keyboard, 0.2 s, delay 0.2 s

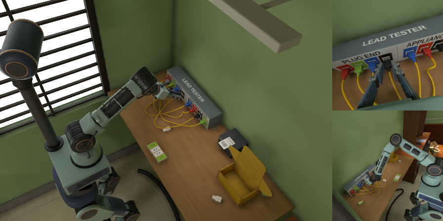R 80 1317 1235, 66 65 38, 50 -1 -87, 26. Base. Camera 1378, 1 76 64, 100 -1 0

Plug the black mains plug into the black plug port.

> d5 r1 w2 x26
